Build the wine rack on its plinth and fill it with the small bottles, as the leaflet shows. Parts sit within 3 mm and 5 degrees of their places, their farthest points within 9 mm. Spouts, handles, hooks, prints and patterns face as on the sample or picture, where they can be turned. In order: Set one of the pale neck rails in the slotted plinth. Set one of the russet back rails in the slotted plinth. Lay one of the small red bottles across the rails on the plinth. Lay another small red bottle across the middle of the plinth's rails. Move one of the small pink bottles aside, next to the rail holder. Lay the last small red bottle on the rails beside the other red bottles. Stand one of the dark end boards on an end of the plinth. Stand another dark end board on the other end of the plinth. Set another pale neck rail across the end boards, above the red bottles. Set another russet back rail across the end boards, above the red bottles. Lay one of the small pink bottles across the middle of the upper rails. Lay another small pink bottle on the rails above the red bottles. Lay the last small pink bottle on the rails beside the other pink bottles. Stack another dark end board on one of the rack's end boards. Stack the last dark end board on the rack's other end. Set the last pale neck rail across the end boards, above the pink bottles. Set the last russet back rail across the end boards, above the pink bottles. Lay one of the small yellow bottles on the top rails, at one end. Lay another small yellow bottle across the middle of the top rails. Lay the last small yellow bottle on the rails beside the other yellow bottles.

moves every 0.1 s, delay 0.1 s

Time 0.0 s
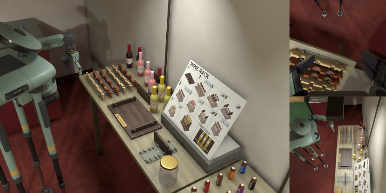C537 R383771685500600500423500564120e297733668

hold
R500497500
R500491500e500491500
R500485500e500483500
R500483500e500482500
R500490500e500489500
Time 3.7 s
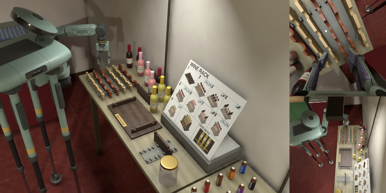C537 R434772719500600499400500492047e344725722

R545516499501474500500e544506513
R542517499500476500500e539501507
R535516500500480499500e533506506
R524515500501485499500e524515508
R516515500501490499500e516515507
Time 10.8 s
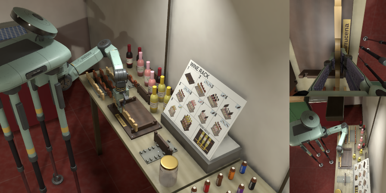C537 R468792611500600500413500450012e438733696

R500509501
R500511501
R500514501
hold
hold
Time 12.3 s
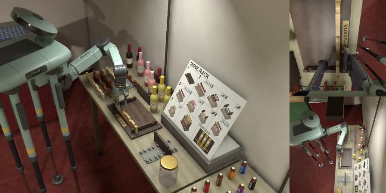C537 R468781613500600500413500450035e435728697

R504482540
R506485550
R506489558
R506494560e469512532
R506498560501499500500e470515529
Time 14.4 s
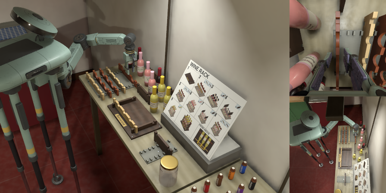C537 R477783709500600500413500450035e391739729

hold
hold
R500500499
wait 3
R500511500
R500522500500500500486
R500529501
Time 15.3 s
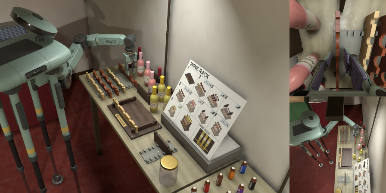C537 R477788708500600500413500450035e390741730

R500528501
R500523500
R500516499
R500508500
hold
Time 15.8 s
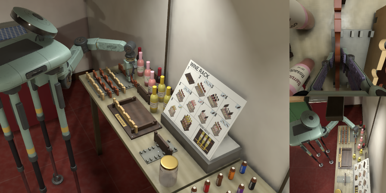C537 R477798709500600500413500450021e390746731

hold
R500500500500500500479
hold
hold
hold
hold
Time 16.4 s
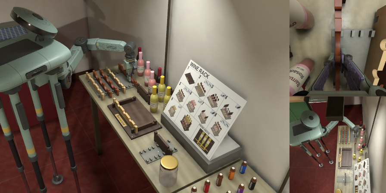C537 R477798709500600500413500450012e390746731

hold
R500499500
R500492500
R500484500
R500476500
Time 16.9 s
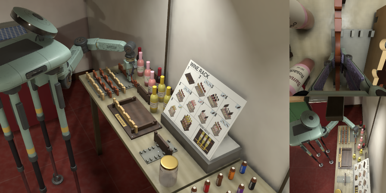C537 R477796709500600500413500450012e390745730

R500470499
R500471500
R500477500
R500488500
hold
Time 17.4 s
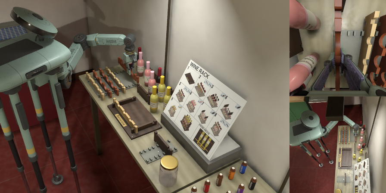C537 R477783709500600500413500450012e391738729

hold
hold
hold
R500492498
R501484494
R502478484
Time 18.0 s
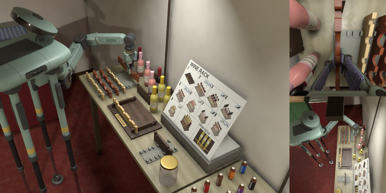C537 R477781708500600500413500450012e391737728

R503477473
R505479459
R507484450
R508491445
R508496443
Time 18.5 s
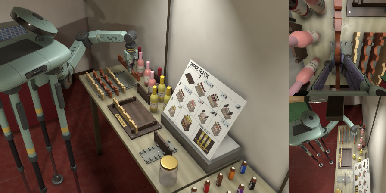C537 R480770689500600501413500450012e401729723

R508500442
R508503442
R509505443499501499500
R511505445
R513507445
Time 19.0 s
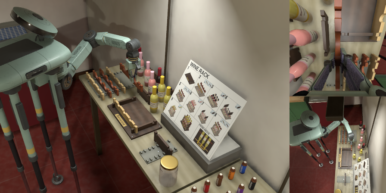C537 R485772658500600500413500451012e418726712

R516509445
R518510446
R520511446
R521513448500500500500
R521514451
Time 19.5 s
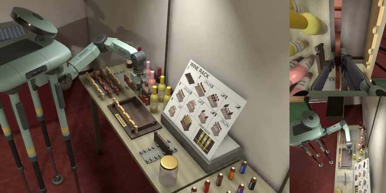C537 R495777629500600500413500451012e437726693

R518514458
R515515464
R511515475
R508513485
R504507494
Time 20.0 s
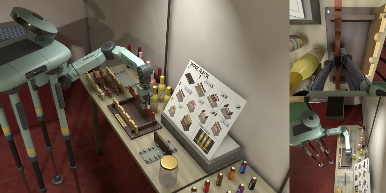C537 R504785610500600500413500451012e447730679

hold
hold
hold
hold
R500503501
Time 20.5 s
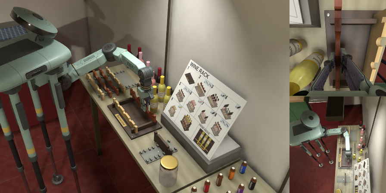C537 R504786609500600500413500451012e448731679

R500507501501499500500
R500510501
R500511500
R500511500
R500510500
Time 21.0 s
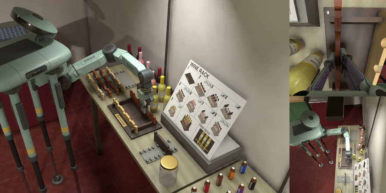C537 R505791609500600501413500450012e448733680

R500509500
R500509500
R500508501
R500508501
hold
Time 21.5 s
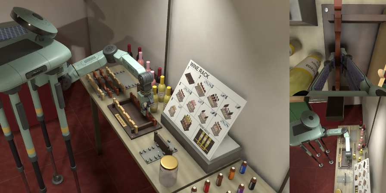C537 R504795609500600501413500450012e449734680

hold
R500502500500500500511
R500499500
R500491500
R500481500499500500540
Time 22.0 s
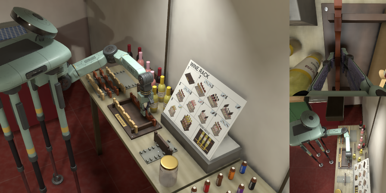C537 R504794609500600501413500450023e448734680

R500472500500500500540
R499468500500500500540
R492470500502502500539
R485476502504505500500
R478480510507510501500
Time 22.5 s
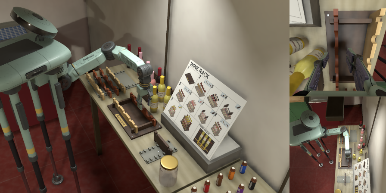C537 R501779610500600503412501453059e446727679

R474483522510513502500
R475488537513515503500
R478490549514517503500
R483493556515516503500
R486494559515515503500
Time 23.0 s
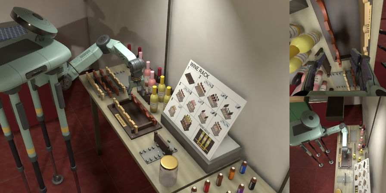C537 R489772630500597526402505480072e437719688

R487495560515515503500
R487495561516515502500
R486496559517514501500
R485496559517513500500
R485497559515511499500e463495528
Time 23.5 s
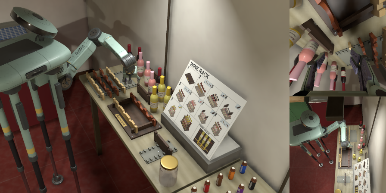C537 R480770662508586551400504508072e420713702

R485498559513510498500e464510535
R486498559511508498500e463515535
R487498560510507498500e456509531
R487498560510507498500e451504526
R487499559509507498500
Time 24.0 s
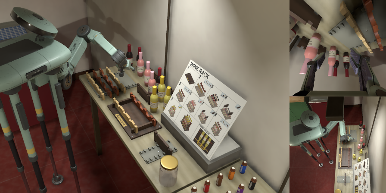C537 R472768693520573565403504525072e397717718

R488499559509506498500
R489499558508506499500
R489500558508506499500e452524518
R490501558507506499500e454531518
R492502553506505499500e460524511
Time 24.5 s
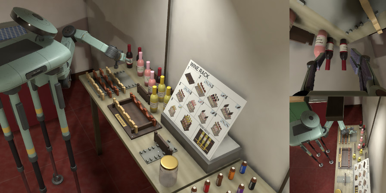C537 R465768725530563572407502537072e370726727

R494501545506504499500
R497503534504503499500
R499504525502501499500
R500503512
R501501503501500500500
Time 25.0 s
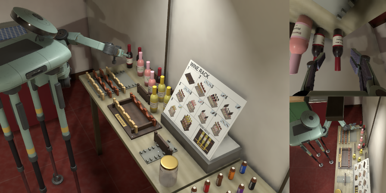C537 R463770741533558574409500541072e359731728

R500500500
hold
R500501501
R503505506
R507510513
R510516520500501499500
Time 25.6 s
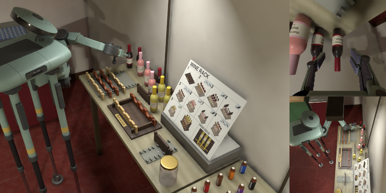C537 R464771743533558575409500541072e359732729

R512520524
R513522527
R513521527500500500487
R511517523
R509513517
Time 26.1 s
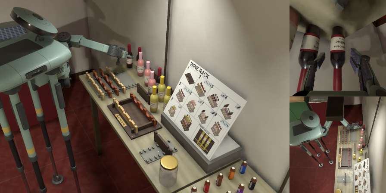C537 R470782757534558574409500541071e362739731

R506509512
R504507509e502508502
R502504505e500507502
hold
hold
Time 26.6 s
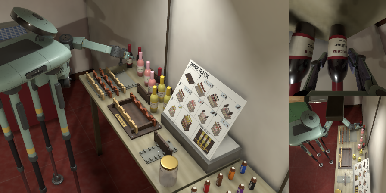C537 R473786762534558574409500541059e363742732

R500500499500500500478
R500500500
hold
hold
hold
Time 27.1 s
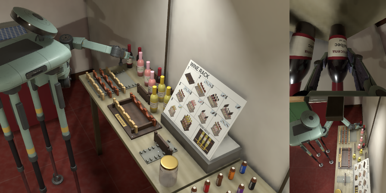C537 R473786762534558574409500541049e363742732

hold
hold
hold
R500499500
R500494500
R500487500
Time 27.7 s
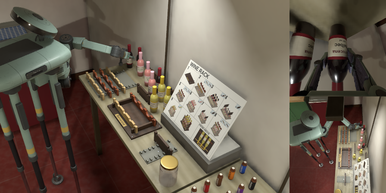C537 R473786762534558574409500541049e363741732

R500478500
R499474499
R499475499
R500479499
R500487499
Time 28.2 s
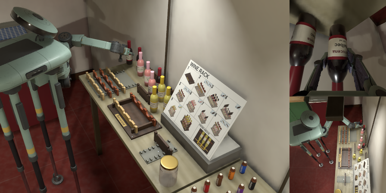C537 R473775762534558574409500541049e363736730

R500495499
hold
hold
R499493493499498498500
R498488485498496497500
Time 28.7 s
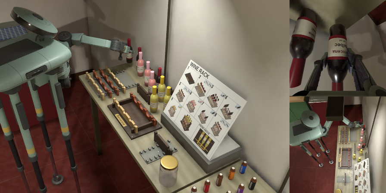C537 R473773761534558574408501540049e363735730

R497485473495492495500
R496486463492488492500
R495487453490485490500e520498499
R494487445488482488500
R495489442487481488500
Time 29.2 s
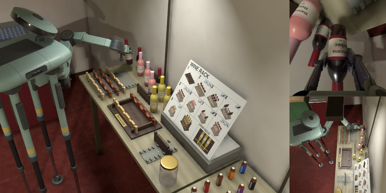C537 R471766740527564572404521517049e371733729

R496489440487481488500
R496491440487481488500e530481490
R497492439486480487500e530480488
R499492439486480487500e532482486
R501494440485481488500e529479483
